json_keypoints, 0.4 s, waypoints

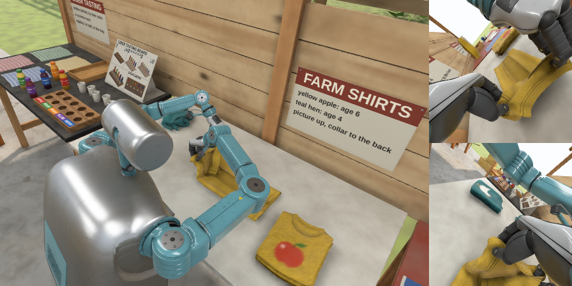R 496 160 103, 3 8 -100, -4 100 8, 1, tips 16 41 122, 21 57 125, 4 57 125. L 640 183 104, 8 -3 -100, -15 99 -5, 0, tips 17 -42 122, 22 -56 125, 5 -54 124. Base. Camera -93 -602 906, 54 60 -60, 76 -64 4
{"right": {"points": [492.1, 150.6, 222.2, 496.2, 149.3, 101.8, 495.3, 170.4, 103.4], "thumb": [16.1, 40.8, 122.4], "index": [21.4, 56.8, 124.7], "middle": [4.4, 57.3, 124.9]}, "left": {"points": [630.4, 187.6, 223.3, 638.6, 193.3, 103.3, 641.5, 173.6, 104.2], "thumb": [17.2, -41.5, 122.3], "index": [21.6, -56.4, 124.7], "middle": [4.7, -54.1, 123.8]}, "base": [0.0, 0.0, 0.000]}

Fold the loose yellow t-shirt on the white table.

{"right": {"points": [494.9, 128.1, 244.6, 499.1, 127.7, 124.2, 498.3, 147.6, 125.8], "thumb": [17.1, 53.8, 117.4], "index": [20.2, 45.8, 120.7], "middle": [4.6, 53.0, 123.1]}, "left": {"points": [633.3, 166.7, 246.9, 641.8, 172.3, 126.9, 644.7, 152.5, 127.9], "thumb": [16.8, -53.6, 117.3], "index": [20.2, -47.2, 121.1], "middle": [4.8, -51.3, 122.5]}, "base": [0.0, -0.1, 0.000]}
